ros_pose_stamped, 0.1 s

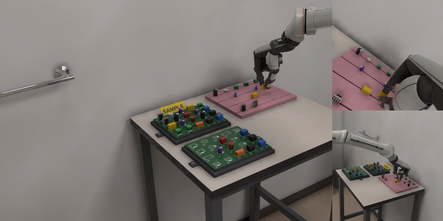R 832 -123 65, 5 1 -100, 100 3 5, 0, tips 22 54 176, 24 81 178, 9 64 89, -14 60 80, -31 59 73. Base. Camera -234 803 654, 81 -39 -44, -46 -88 -8
pose: {position: {x: 0.8320, y: -0.1230, z: 0.0649}, orientation: {x: 0.695, y: 0.718, z: 0.020, w: 0.016}}
gripper: {position: 0.0000}
thumb: {thumb_x: 0.0219, thumb_y: 0.0538, thumb_z: 0.1762}
index: {index_x: 0.0237, index_y: 0.0813, index_z: 0.1778}
middle: {middle_x: 0.0093, middle_y: 0.0643, middle_z: 0.0893}
ring: {ring_x: -0.0145, ring_y: 0.0603, ring_z: 0.0799}
little: {little_x: -0.0310, little_y: 0.0593, little_z: 0.0726}
base: {forward: 0.0000, left: 0.0000, turn_left: 0.000}

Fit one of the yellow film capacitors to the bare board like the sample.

pose: {position: {x: 0.8136, y: -0.0895, z: 0.0838}, orientation: {x: 0.699, y: 0.715, z: 0.020, w: 0.016}}
thumb: {thumb_x: 0.0236, thumb_y: 0.0701, thumb_z: 0.1705}
index: {index_x: 0.0257, index_y: 0.0660, index_z: 0.1725}
middle: {middle_x: 0.0093, middle_y: 0.0643, middle_z: 0.0891}
ring: {ring_x: -0.0147, ring_y: 0.0600, ring_z: 0.0803}
little: {little_x: -0.0302, little_y: 0.0587, little_z: 0.0731}
base: {forward: -0.0001, left: 0.0000, turn_left: 0.000}
